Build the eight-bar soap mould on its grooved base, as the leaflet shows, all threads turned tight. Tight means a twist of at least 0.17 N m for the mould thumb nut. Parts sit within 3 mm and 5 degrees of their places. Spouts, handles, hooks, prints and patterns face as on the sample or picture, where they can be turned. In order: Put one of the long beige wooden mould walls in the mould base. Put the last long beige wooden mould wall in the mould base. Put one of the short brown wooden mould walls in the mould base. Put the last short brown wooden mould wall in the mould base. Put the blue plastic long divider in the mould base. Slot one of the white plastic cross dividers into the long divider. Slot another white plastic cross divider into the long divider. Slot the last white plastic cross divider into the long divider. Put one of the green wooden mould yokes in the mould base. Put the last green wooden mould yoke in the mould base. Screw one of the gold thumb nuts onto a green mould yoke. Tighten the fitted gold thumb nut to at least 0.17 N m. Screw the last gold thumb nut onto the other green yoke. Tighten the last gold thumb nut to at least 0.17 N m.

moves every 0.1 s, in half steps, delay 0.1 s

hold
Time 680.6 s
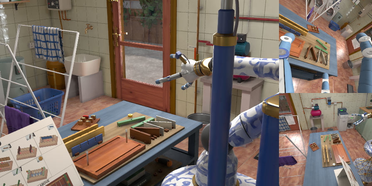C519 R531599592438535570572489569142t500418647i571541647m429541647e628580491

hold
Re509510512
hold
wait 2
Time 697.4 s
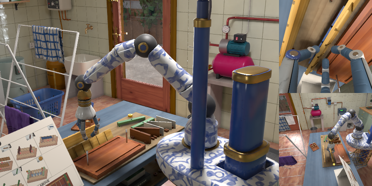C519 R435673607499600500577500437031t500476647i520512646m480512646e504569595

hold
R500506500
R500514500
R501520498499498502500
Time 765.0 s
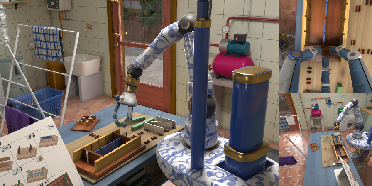C519 R478663614476592470457517588022t500481646i516509646m483509646e551552612

R552506566502534480500
R553506569504534481500
R553506569505534482500
R552506566505536482500e509500505
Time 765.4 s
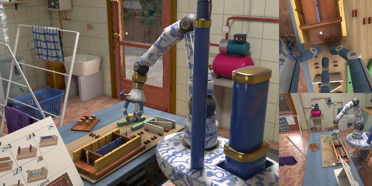C519 R489664628482595476482521596022t500481646i516509646m483509647e553551611

R552506566504536484500
R554506567504536484500
R552506566506534485500
R551506565508534486500
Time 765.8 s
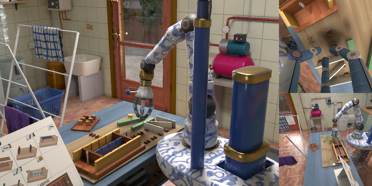C519 R500665643487598483510518598022t500481646i516509646m483509647e555551612

R552506566508536486500
R553504569508536486500
R551506568507536488500
R552506566509536489500
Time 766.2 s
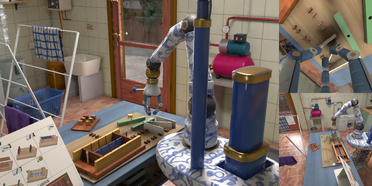C519 R511666657493599490536512592022t500481646i516509646m483509647e555552615

R550510562510534490500
R543514554509530491500
R533520544507524492500
R525520533506518494500
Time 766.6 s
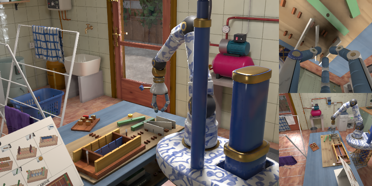C519 R522668670498600496559504581022t500481646i516509646m483509647e555554619

R516518520504510497500
R509514509503504499500
R503510504501502498500
hold
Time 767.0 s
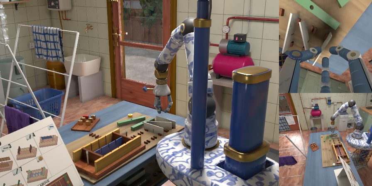C519 R526672675500600499566501575022t500481646i516509646m483509647e555556622

hold
hold
R500506500e509504505
R500514500e509506509
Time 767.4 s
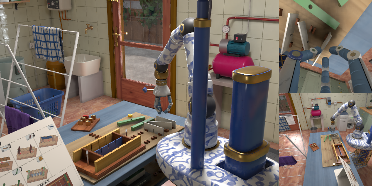C519 R526673676501600499566500575022t500481646i516509646m483509647e554557623

R500522500499498502500e502508513
R498526499e498508515
R498528499
R500526500t500502500i498499500m502499500
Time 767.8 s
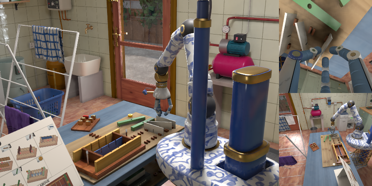C519 R525677676501600498565501576022t500481646i516509646m483509647e555559626

R501518498t500504500i496498500m504498500
R501512498t500504500m504498500
Rt500504500i496498500m504498500
Rt500504500i496497500m504498500
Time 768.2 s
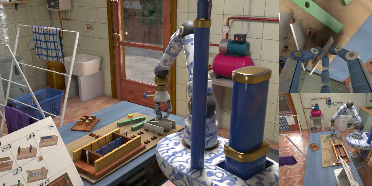C519 R526681675500600498565501576016t500484646i514508647m486508647e554560628

Rt500504500i496497500m504498500
Rt500504500i496497500m505497500
Ri495497500m505497500
Rt500499500i500500499m505497500
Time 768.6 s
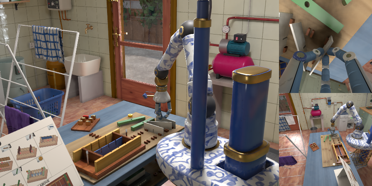C519 R526681675500600498565501576007t500488647i510506647m490506647e554560628

Rt500501499i498499499m504497499
Rt500509496i491494494m509494494
Rt500516492i483490489m516490487
Rt500520489i478487484m522487482
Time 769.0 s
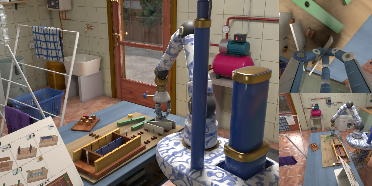C519 R526681675500600498565501576003t500488647i508505646m494504647e554560628

Rm521487483
Rt500517490m520487484
Rt500517490
hold
R500494500
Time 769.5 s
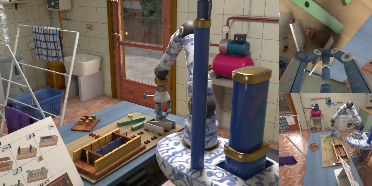C519 R526681675500600498565501576000t500490646i506504645m495504646e554560628

R500488500
R500478500
R500470500
R500474500
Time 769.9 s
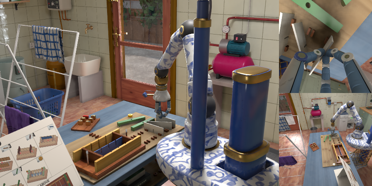C519 R525679675500600499565501576000t500490646i506504645m495504646e555559627

R500482500
hold
R500496500
hold
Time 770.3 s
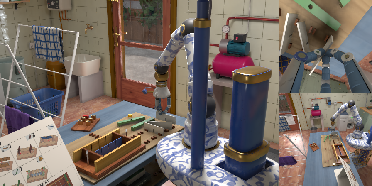C519 R525675675500600499565501576000t500490646i506504645m495504646e555558624

hold
R501494503
R499486502
R498472499
R496462495
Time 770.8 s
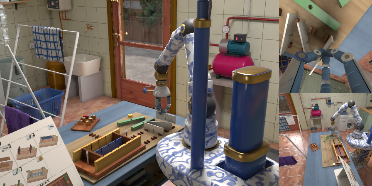C519 R525674676500600498565501576000t500490646i506504645m495504646e555557624

R487456486
R478456474
R463462459499498502500
R451468445
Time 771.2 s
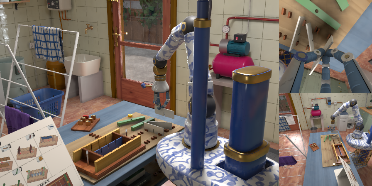C519 R523665673500600499565501576000t500490646i506504645m495504646e555554617

R440476432
R433482423
R429486419497500501500
R428488420497498501500
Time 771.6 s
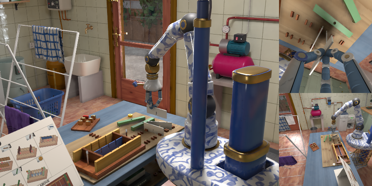C519 R511660659500600499565501576000t500490646i506504645m495504646e552550608

R429488419
R429488419
R429488419497500501500
R429486419496498503500
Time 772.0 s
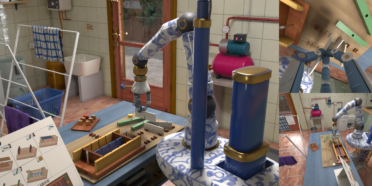C519 R496657642500600498564501577000t500490646i506504645m495504646e549549601

R429486419
R429486419e482504499
R428488420
R428488420497498501500
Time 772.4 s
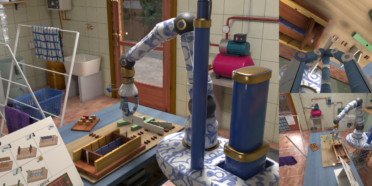C519 R481655625499600497563503577000t500490646i506504645m495504646e545549599

R429488419
R430490420
R437498428498500503500
R445508439
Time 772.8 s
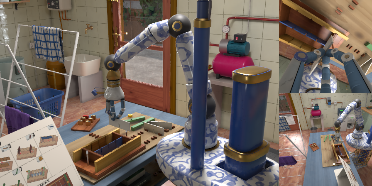C519 R466652608499600497563503578000t500490646i506504645m495504646e538551600

R457522453
R469532465
R482536479
R493536492
